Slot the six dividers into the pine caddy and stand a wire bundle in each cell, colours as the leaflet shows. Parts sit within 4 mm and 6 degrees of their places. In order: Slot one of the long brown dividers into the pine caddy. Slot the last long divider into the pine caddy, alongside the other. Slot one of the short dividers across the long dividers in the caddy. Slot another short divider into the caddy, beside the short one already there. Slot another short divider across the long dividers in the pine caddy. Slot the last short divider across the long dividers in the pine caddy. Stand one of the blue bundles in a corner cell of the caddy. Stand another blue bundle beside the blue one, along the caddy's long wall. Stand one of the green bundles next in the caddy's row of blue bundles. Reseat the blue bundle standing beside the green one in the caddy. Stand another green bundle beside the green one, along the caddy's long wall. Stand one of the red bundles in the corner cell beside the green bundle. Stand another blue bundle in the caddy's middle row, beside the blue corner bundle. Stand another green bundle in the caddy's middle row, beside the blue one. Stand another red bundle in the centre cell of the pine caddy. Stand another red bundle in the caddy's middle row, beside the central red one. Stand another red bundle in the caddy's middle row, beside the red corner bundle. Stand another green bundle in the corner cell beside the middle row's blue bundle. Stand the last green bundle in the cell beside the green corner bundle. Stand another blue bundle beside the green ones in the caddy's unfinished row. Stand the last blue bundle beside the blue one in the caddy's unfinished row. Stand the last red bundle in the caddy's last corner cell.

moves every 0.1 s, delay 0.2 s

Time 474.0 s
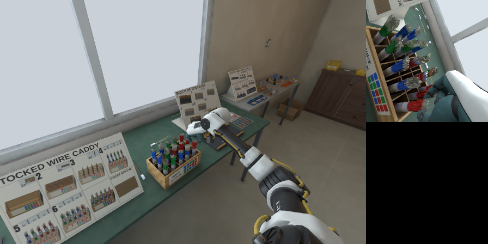C534 R517632405509595529404500529010t515529624i515563625m507544568r490540560l479540555e573601316 E460532

R500454498m500500497r500501498l500501498
R500457498
R500463498t501517495m500500497r499501498l500501498
R500471499
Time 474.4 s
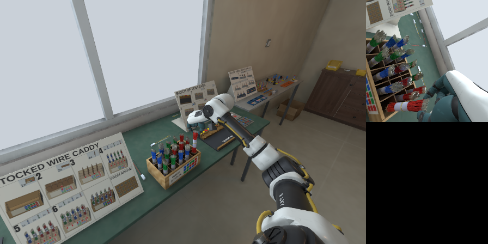C534 R518615405509595529404500529010t515529624i515563625m507544565r491541558l479541552e574594320 E460532

R500478499
R499486499m500501499r500502499l500501500
R499493498
R500497498
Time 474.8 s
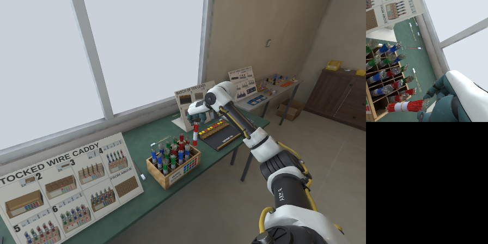C534 R518606405509595529404500529010t515529624i515563625m507545563r490541556l478541551e572591322 E460532

hold
hold
Rl501499501
hold
